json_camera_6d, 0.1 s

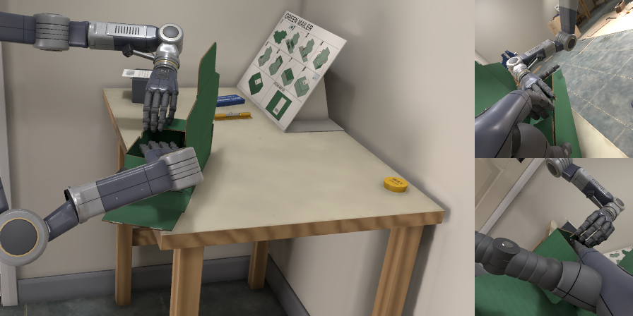R -182 63 1304, -18 62 76, -26 -77 58, 96, tips 122 1 32, 27 144 97, 4 154 102, -17 145 97, -38 128 79. L -207 -83 1444, -12 98 14, -4 -14 99, 55, tips 22 -28 125, 22 -101 123, 4 -94 126, -12 -102 121, -28 -72 109. Base. Camera 1389, 9 -91 -40
{"right": {"position": [-0.182, 0.063, 1.304], "rotation": [-0.949, 0.098, -0.300, -0.262, -0.775, 0.575], "gripper": 0.096, "thumb": [0.122, 0.001, 0.032], "index": [0.027, 0.144, 0.097], "middle": [0.004, 0.154, 0.102], "ring": [-0.017, 0.145, 0.097], "little": [-0.038, 0.128, 0.079]}, "left": {"position": [-0.207, -0.083, 1.444], "rotation": [-0.992, -0.115, -0.055, -0.038, -0.144, 0.989], "gripper": 0.055, "thumb": [0.022, -0.028, 0.125], "index": [0.022, -0.101, 0.123], "middle": [0.004, -0.094, 0.126], "ring": [-0.012, -0.102, 0.121], "little": [-0.028, -0.072, 0.109]}, "base": [0.000, 0.000, 0.000]}

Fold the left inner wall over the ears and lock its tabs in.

{"right": {"position": [-0.181, 0.063, 1.305], "rotation": [-0.949, 0.100, -0.300, -0.264, -0.772, 0.578], "gripper": 0.096, "thumb": [0.122, 0.000, 0.031], "index": [0.026, 0.143, 0.097], "middle": [0.004, 0.153, 0.103], "ring": [-0.018, 0.145, 0.098], "little": [-0.037, 0.126, 0.082]}, "left": {"position": [-0.203, -0.063, 1.463], "rotation": [-0.987, -0.154, -0.051, -0.003, -0.301, 0.954], "gripper": 0.044, "thumb": [0.015, -0.020, 0.125], "index": [0.021, -0.081, 0.125], "middle": [0.004, -0.097, 0.126], "ring": [-0.012, -0.102, 0.121], "little": [-0.028, -0.060, 0.109]}, "base": [0.000, 0.000, -0.001]}
